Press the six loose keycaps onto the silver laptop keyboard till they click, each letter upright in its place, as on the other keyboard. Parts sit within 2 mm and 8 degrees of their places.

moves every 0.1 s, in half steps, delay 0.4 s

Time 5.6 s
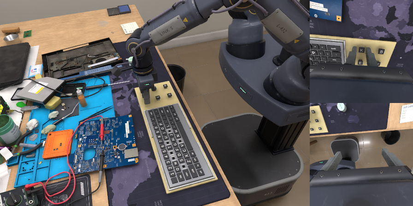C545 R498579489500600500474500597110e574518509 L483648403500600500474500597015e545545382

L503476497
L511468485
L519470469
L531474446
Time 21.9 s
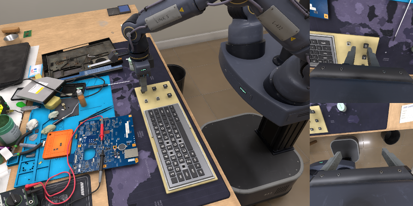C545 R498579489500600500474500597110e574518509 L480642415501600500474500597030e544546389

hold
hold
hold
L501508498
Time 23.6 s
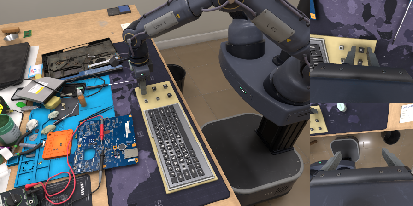C545 R498579489500600500474500597110e574518509 L480648416500600500474500597025e543549391

hold
L503488499
L503476497
L511470483
L521472463
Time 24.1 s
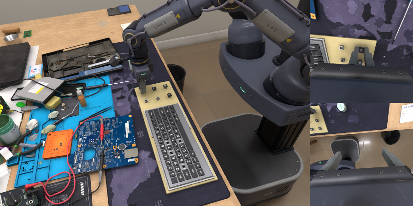C545 R498579489500600500474500597110e574518509 L480648416500600500474500597014e543549391

L531478439
L541482422
L546486413501500498500
L549488408
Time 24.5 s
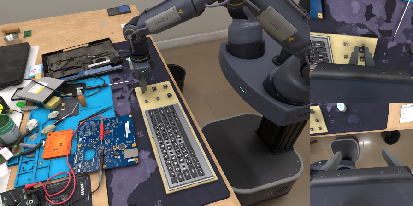C545 R498579489500600500474500597110e574518509 L482642412500600500474500597014e546545388

L548492409
L548496409
L548498409
L548498409
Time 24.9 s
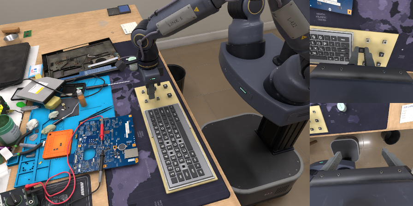C545 R498579489500600500474500597110e574518509 L491639394500600500474500597014e554537376

L548502409
L547504411
L540508423
L533510440
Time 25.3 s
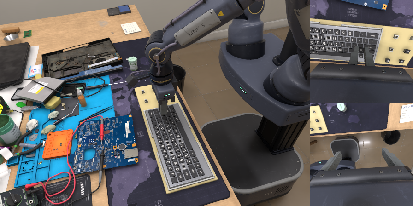C545 R498579489500600500474500597110e574518509 L501639375500600500474500597014e562532366

L523512460
L514514476
L506512490
L503510497
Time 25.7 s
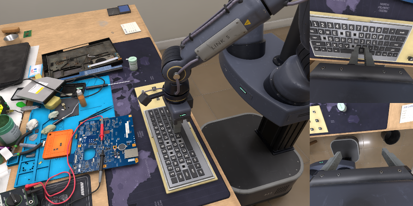C545 R498579489500600500474500597110e574518509 L509641358500600500474500597014e568530358

hold
L502502501
hold
hold
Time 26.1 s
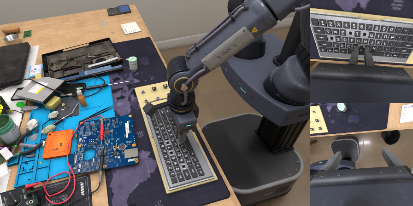C545 R498579489500600500474500597110e573518509 L511644355500600500474500597014e568531356

L500504500
L500510500
L500512500
L502508501
L503506499
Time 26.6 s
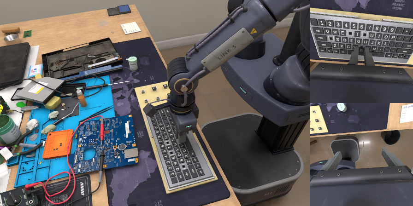C545 R498579489500600500474500597110e574518509 L511644355500600500474500597014e568531356

L503504499
hold
hold
L502500501500500500510
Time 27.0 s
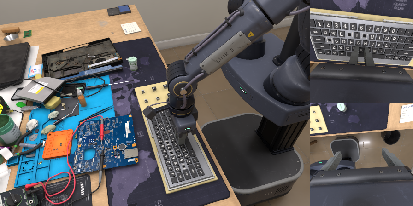C545 R498579489500600500474500597110e574518509 L511647355500600500474500597014e566532356

L502500501500500500507
hold
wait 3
L502498501
L502494501
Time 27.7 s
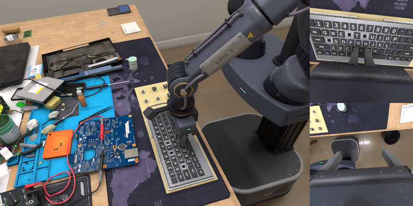C545 R498579489500600500474500597110e573518509 L511647355500600500474500597020e566532356

L502492501500500500479
hold
hold
hold
L503502499
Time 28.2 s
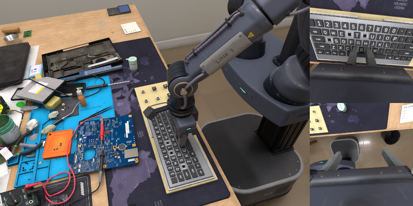C545 R498579489500600500474500597110e573518509 L511646355500600500474500597007e567532356

L503508499
L503514499
L502520501
L502524501
hold
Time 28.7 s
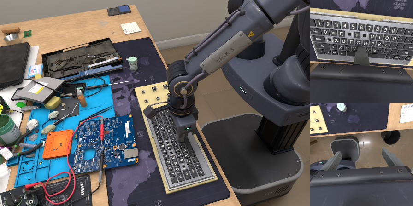C545 R498579489500600500474500597110e574518509 L511647355500600500474500597000e566532356

hold
hold
L503502499
L501484503500500500530
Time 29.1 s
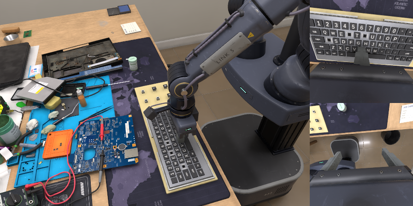C545 R498579489500600500474500597110e573518509 L511647355500600500474500597000e566533356

L497472518
L490470539
L482476564
L476482579
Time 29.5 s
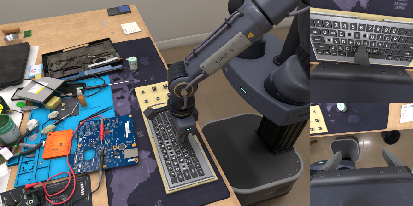C545 R498579489500600500474500597110e573518509 L511647355500600500474500597000e567532356

L473486588
L473488593
L472492594
L471494596
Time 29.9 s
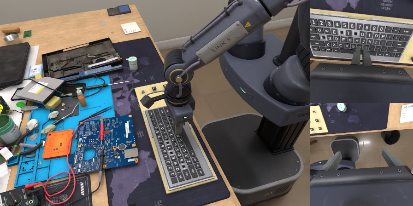C545 R498579489500600500474500597110e573518509 L508641365500600500474500597020e566530362

L470496594e470516542
L470498594
L472502594
L474504591
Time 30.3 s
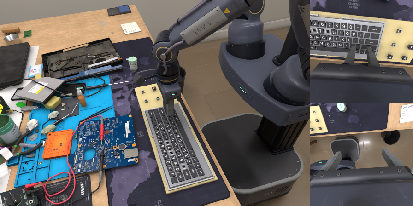C545 R498579489500600500474500597110e574518509 L501639386500600499474501597030e560532373

L476508579
L481510561
L488512540
L495512524
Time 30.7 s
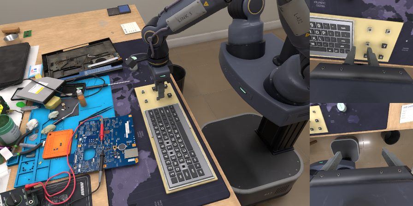C545 R498579489500600500474500597110e574518509 L495639406500600499474501597030e553536383

L499512508
L499510502
L501506498
hold
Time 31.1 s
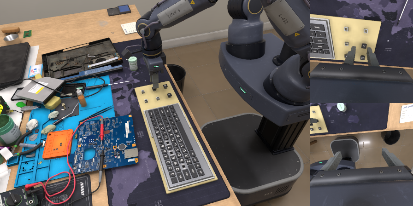C545 R498579489500600500474500597110e574518509 L491642418501600499474501597030e549540390

hold
hold
L503508499
L503518499
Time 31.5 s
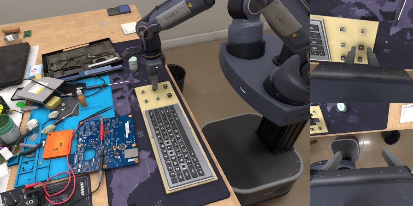C545 R498579489500600500474500597110e574518509 L491644419500600500474500597030e549541390

L503518499
L501510498
L503504499
hold
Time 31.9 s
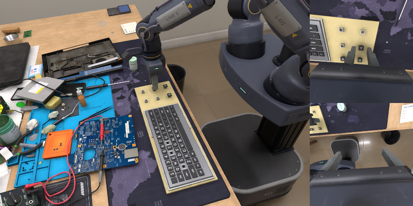C545 R498579489500600500474500597110e574518509 L491646419500600500474500597030e548542391

hold
L501498498500500500470
hold
hold
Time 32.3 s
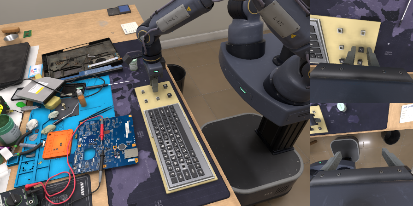C545 R498579489500600500474500597110e574518509 L491648419500600500474500597030e547543391

hold
hold
hold
hold
hold
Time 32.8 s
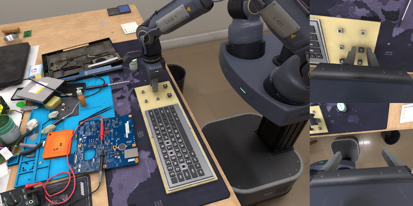C545 R498579489500600500474500597110e574518509 L491648419500600500474500597016e547543391

L503488499
L503476497
L506470481
L508472460
L512478434
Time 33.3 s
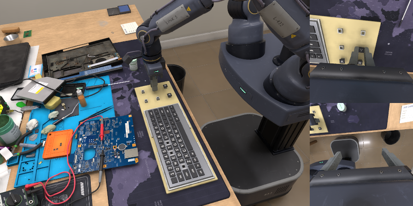C545 R498579489500600500474500597110e574518509 L491647419500600500474501597014e548542391

L516482418
L519486406
L517490405
L516492403
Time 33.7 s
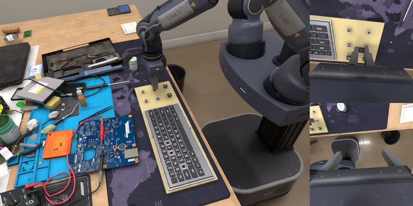C545 R498579489500600500474500597110e574518509 L492641411500600500474500597014e551538385

L518494404
L519496402
L518500404
L517502401
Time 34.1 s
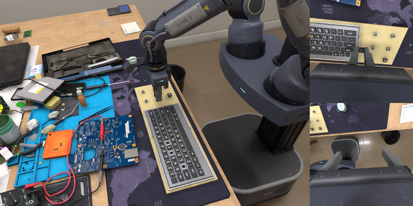C545 R498579489500600500474500597110e574518509 L495639391500600500474500597014e557534374

L517504405
L516508418
L513510436
L509512458
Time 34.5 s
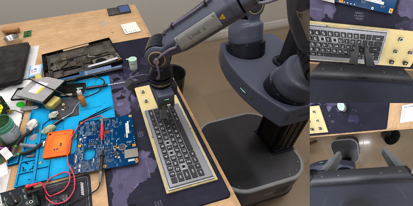C545 R498579489500600500474500597110e574518509 L499639370500600500474500597014e561533363

L505514476
L502512490
L501510498
hold
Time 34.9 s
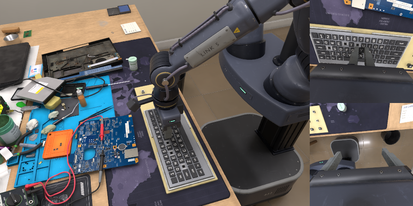C545 R498579489500600500474500597110e574518509 L501641355500600500474500597014e563534357

hold
hold
L502506501
L502512501
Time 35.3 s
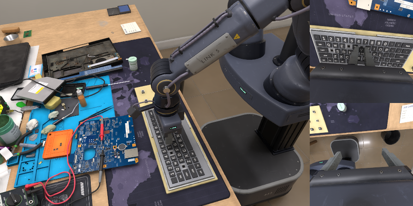C545 R498579489500600500474500597110e574518509 L501644354500600500474501597014e562535356

L503512499
L503508499
L502506501
L502504501
hold
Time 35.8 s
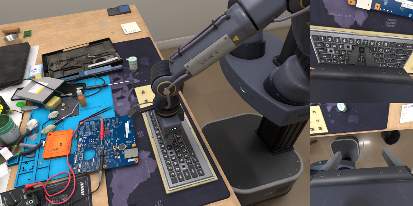C545 R498579489500600500474500597110e574518509 L501646354500600500474500597014e561536356

hold
L502500501502500501510
L502500501502500501507
hold
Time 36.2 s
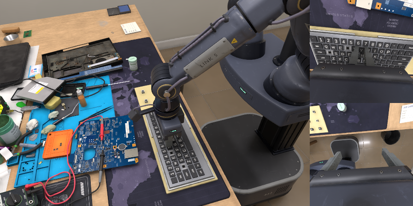C545 R498579489500600500474500597110e574518509 L501647354500600500474500597014e561537356

hold
hold
hold
hold
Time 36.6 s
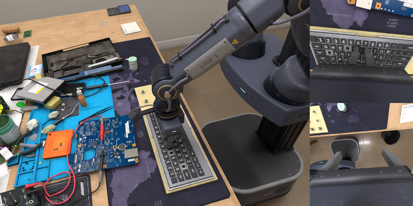C545 R498579489500600500474500597110e574518509 L501647354500600500474500597021e561537356

L503496499
L503492499500500500479
hold
hold
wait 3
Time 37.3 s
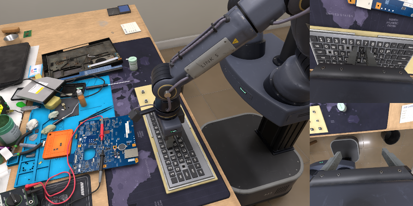C545 R498579489500600500474500597110e574518509 L502646354500600500474500597021e561536356

hold
L502504501
L502512501
L503516499
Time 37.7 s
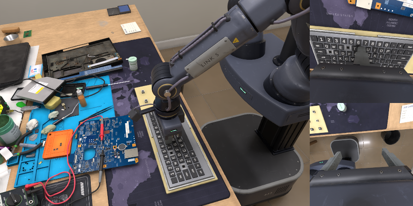C545 R498579489500600500474500597110e574518509 L502646354500600500474500597000e561536356

L503522499
L503524499
hold
hold
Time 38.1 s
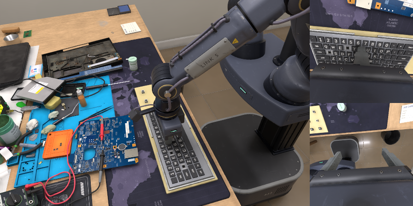C545 R498579489500600500474500597110e574518509 L502647354499600500474500597000e561537356

hold
hold
hold
L503502499
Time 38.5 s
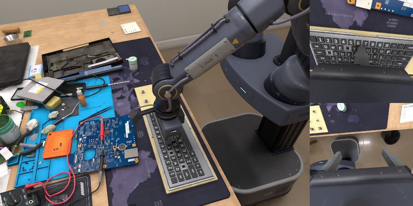C545 R498579489500600500474500597110e573518509 L502647354499600500474500597000e561537356

L503484503500500500530
L503472519
L503468540
L502474568
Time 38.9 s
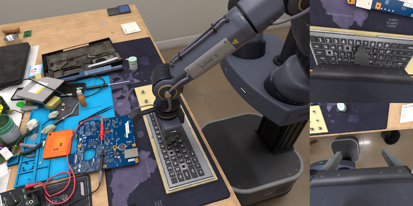C545 R498579489500600500474500597110e573518509 L501647354500600500474500597000e561537356

L501480587
L501486598
L501490598
L503492598
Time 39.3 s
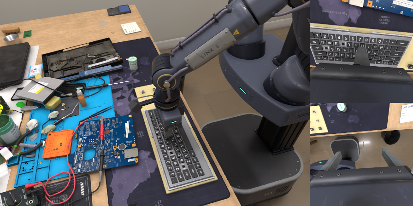C545 R498579489500600500474500597110e574518509 L502642362499600500474500597012e563533360

L504494601
L502496600
L500498600
L501502598
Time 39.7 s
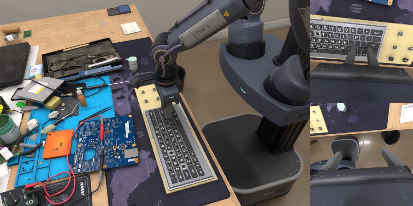C545 R498579489500600500474500597110e574518509 L502639384500600500474500597030e561531370

L502504596
L501508587
L501510567
L501512544
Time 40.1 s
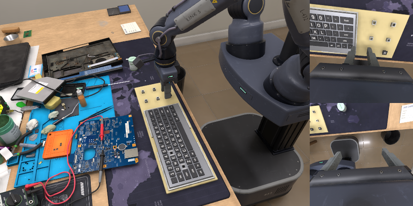C545 R498579489500600500474500597110e574518509 L502639405500600500474500597030e558532381

L502512522
L503512510
L503510503
L503506499
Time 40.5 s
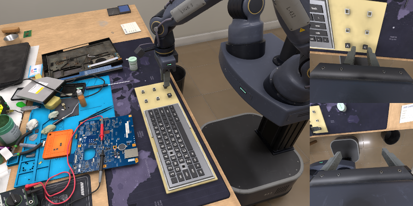C545 R498579489500600500474500597110e574518509 L502641421500600500474500597030e556534390

hold
hold
hold
L503510499
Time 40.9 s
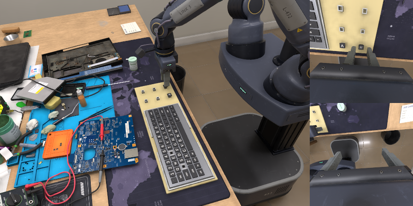C545 R498579489500600500474500597110e574518509 L502644422500600500474500597030e555535392

L503518499
L501518498
L501510498
L501504498
hold
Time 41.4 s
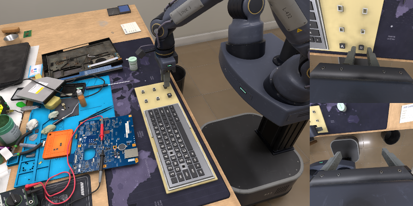C545 R498579489500600500474500597110e574518509 L502645422500600500474500597030e554536392

hold
L503498499500500500470
hold
hold
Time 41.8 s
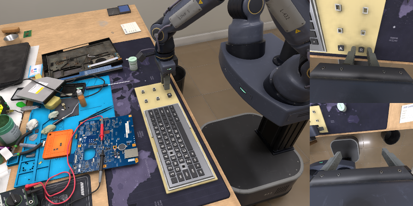C545 R498579489500600500474500597110e574518509 L502648422500600500474500597030e553537392

hold
hold
hold
hold
hold
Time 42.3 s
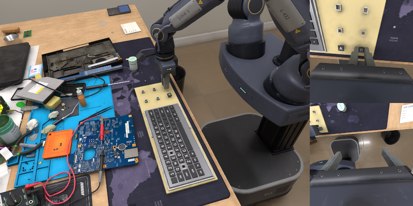C545 R498579489500600500474500597110e574518509 L502648422500600500474500597015e553537392

L503488499
L502476496
L502472479
L503474460
L504480432
L504484415
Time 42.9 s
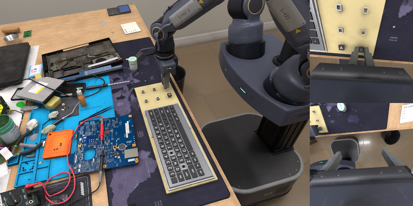C545 R498579489500600500474500597110e574518509 L502645422500600500474500597014e554536392

L505486405e514490439
L505488403
L505492403
L506494401
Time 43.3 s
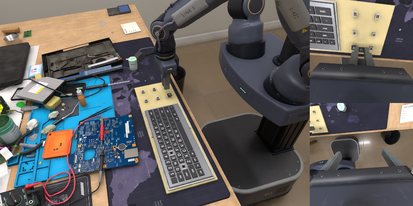C545 R498579489500600500474500597110e573518509 L502641409500600500474500597014e558532383

L506496401
L505498405
L503498402
L505500403
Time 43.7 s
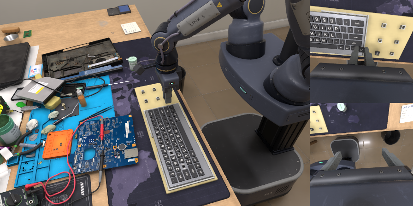C545 R498579489500600500474500597110e573518509 L503639387500600500474500597014e562531371

L504502400
L505506405
L504508417
L504510432
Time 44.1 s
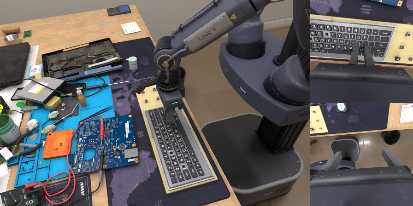C545 R498579489500600500474500597110e573518509 L503639366500600500474500597014e565531361

L504512454
L504514476
L502512490
L502510496
